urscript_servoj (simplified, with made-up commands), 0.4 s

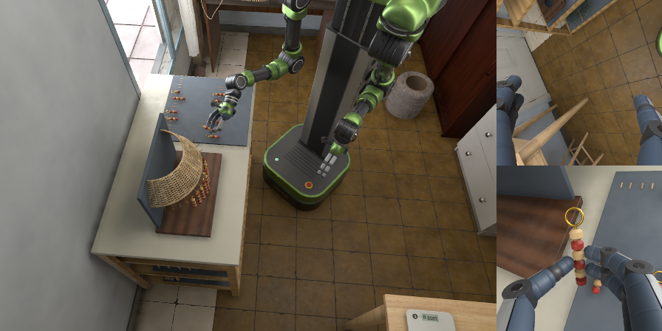R joints 7 -13 120 40 -54 89, 556 -237 104, 69 -19 -70, -44 -88 -19, 11, tips 0 -14 145, 12 14 147, -12 14 147. L joints 8 -34 134 0 -108 0, 300 252 22, 52 7 -85, -84 -11 -53, 126, tips 0 75 145, 12 -74 147, -12 -74 146. Torso joints 595. Base. Camera 1095 526 1340, -36 -35 -86, -70 71 0
right: servoj([0.1233, -0.2206, 2.0895, 0.6965, -0.9344, 1.5482])
right: rq_move(233)
right: set_thumb([0.000, -0.014, 0.145])
right: set_index([0.012, 0.014, 0.147])
right: set_middle([-0.012, 0.014, 0.147])
left: servoj([0.1434, -0.5994, 2.3469, -0.0021, -1.8876, -0.0080])
left: rq_move(0)
left: set_thumb([0.000, 0.075, 0.145])
left: set_index([0.012, -0.074, 0.147])
left: set_middle([-0.012, -0.074, 0.146])
set_torso([0.595])
set_base([0.000, 0.000, 0.0000])

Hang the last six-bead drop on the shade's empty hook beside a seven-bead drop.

right: servoj([-0.0516, -0.2108, 1.9760, 0.7887, -0.6135, 1.2001])
right: rq_move(241)
right: set_thumb([0.000, -0.012, 0.144])
right: set_index([0.012, 0.012, 0.146])
right: set_middle([-0.012, 0.012, 0.146])
set_base([0.000, 0.000, -0.0001])
